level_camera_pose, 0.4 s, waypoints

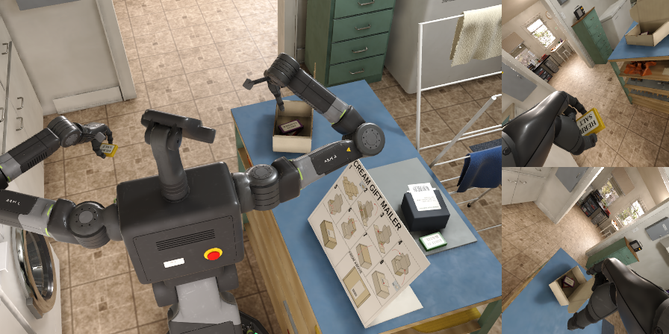R 39 1020 1256, 14 98 12, -28 -7 96, 63, tips 15 -6 125, 15 100 126, 6 43 74, -10 40 66, -21 39 59. L -523 1164 1186, 7 99 8, -26 9 -96, 24, tips 16 -21 124, 16 -75 125, 6 -45 63, -10 -43 56, -22 -42 51. Base. Camera 1412, -3 73 68, 100 4 0
R510755564514598512472493596063t500500500i500500500m500500500r500500500l500500500 L369791546507599508474509404024t500500500i500500500m500500500r500500500l500500500 B500500500

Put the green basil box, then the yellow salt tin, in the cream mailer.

R546760557514598510508489599063l501500500 L369791546507599508474509404008t501479495i502522495m500501501r500501500
